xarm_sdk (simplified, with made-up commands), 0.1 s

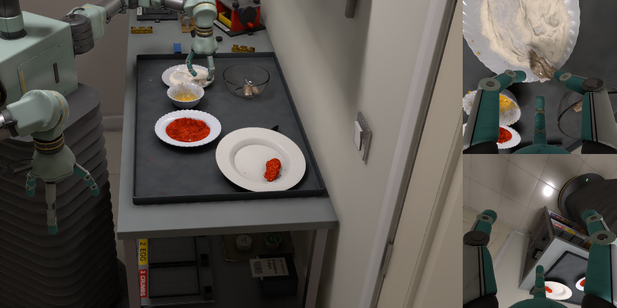R 418 -320 229, 0 0 -100, -50 86 0, 142, tips 0 -82 147, 71 41 147, -71 41 147. L 258 620 66, 1 -1 -100, 10 99 0, 53, tips 0 34 147, 30 -17 147, -30 -17 147. Base. Camera 1189 -1067 1108, -35 73 -59, 89 46 3
right.set_servo_cartesian([417.9, -319.8, 228.8, 179.9, -0.1, -149.7])
right.set_gripper_position(850)
right.move_thumb(0.0, -82.1, 146.6)
right.move_index(70.7, 40.8, 146.7)
right.move_middle(-70.7, 40.8, 146.7)
left.set_servo_cartesian([258.1, 619.9, 66.0, -179.7, 0.7, 174.1])
left.set_gripper_position(314)
left.move_thumb(0.0, 34.4, 146.6)
left.move_index(29.6, -17.3, 146.7)
left.move_middle(-29.6, -16.9, 146.7)
base.move(0.0, 0.0, 0.0)

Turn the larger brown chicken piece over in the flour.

right.set_servo_cartesian([416.4, -319.7, 229.4, 179.8, 0.0, -149.7])
right.move_thumb(0.0, -82.6, 146.6)
left.set_servo_cartesian([257.6, 620.0, 67.3, -179.7, 0.2, 174.1])
left.set_gripper_position(318)
left.move_thumb(0.0, 34.3, 146.5)
left.move_index(30.1, -17.5, 146.5)
left.move_middle(-30.4, -17.6, 146.5)
base.move(0.1, -0.2, 0.0)
